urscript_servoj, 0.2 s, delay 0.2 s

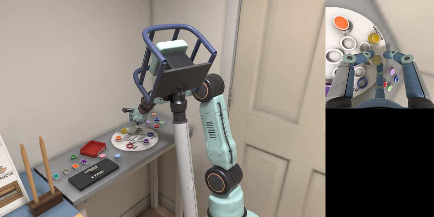R joints -16 0 107 -18 21 78, 576 137 79, 63 12 -77, 54 -77 33, 27, tips 0 -23 147, 16 9 145, -20 12 147. Torso joints 16. Base. Camera -656 670 787, 78 -46 -42, -51 -86 0
servoj([-0.2837, 0.0031, 1.8599, -0.3128, 0.3594, 1.3528])
rq_move(207)
set_thumb([0.000, -0.023, 0.147])
set_index([0.016, 0.009, 0.145])
set_middle([-0.020, 0.012, 0.147])
set_torso([0.016])
set_base([0.000, 0.000, 0.0000])

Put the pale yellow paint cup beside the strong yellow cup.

servoj([-0.3176, 0.0452, 1.8470, -0.2601, 0.3266, 1.2691])
rq_move(234)
set_thumb([0.000, -0.020, 0.146])
set_middle([-0.017, 0.008, 0.145])
